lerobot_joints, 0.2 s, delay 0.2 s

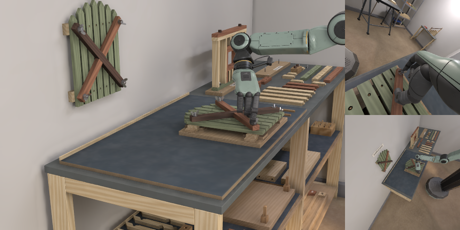R joints 19 32 53 35 -99 -111, 603 -67 88, 0 0 -100, -5 100 0, 40, tips 20 16 140, 20 98 142, 8 53 89, -13 48 79. Torso joints 837. Base. Camera 726 1496 580, 9 -95 -29, -100 -8 -2
{"j1.pos": 19.0, "j2.pos": 31.7, "j3.pos": 52.9, "j4.pos": 34.6, "j5.pos": -98.8, "j6.pos": -111.0, "grip.pos": 35, "thumb_x.pos": 19.9, "thumb_y.pos": 15.7, "thumb_z.pos": 140.5, "index_x.pos": 20.3, "index_y.pos": 97.5, "index_z.pos": 142.5, "middle_x.pos": 8.1, "middle_y.pos": 52.7, "middle_z.pos": 89.1, "ring_x.pos": -13.5, "ring_y.pos": 48.4, "ring_z.pos": 79.3, "t1.pos": 836.8, "forward.pos": 0.0, "left.pos": 0.0, "turn_left.pos": 0.0}

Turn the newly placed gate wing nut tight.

{"j1.pos": 20.5, "j2.pos": 38.6, "j3.pos": 41.1, "j4.pos": 31.3, "j5.pos": -99.3, "j6.pos": -121.7, "grip.pos": 35, "thumb_x.pos": 20.1, "thumb_y.pos": 15.8, "thumb_z.pos": 140.5, "index_x.pos": 18.6, "index_y.pos": 97.5, "index_z.pos": 141.4, "middle_x.pos": 8.1, "middle_y.pos": 52.7, "middle_z.pos": 88.8, "ring_x.pos": -13.5, "ring_y.pos": 48.4, "ring_z.pos": 78.9, "t1.pos": 836.8, "forward.pos": 0.0, "left.pos": 0.0, "turn_left.pos": 0.0}
